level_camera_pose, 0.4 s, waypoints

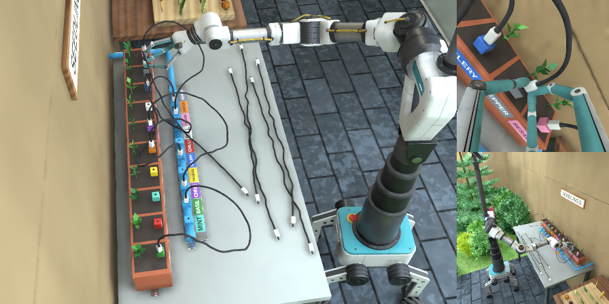R -315 1343 1498, -87 47 -15, -36 -41 84, 10, tips 0 -12 198, -7 7 193, -11 4 198. Base. Camera 2294, 0 78 62, 100 0 0
R421836624413547485464459584010t500500500i500500500m500500500 B500500500

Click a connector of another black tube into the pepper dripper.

R421838624413548485463460584045t500533485i479477483m541478477
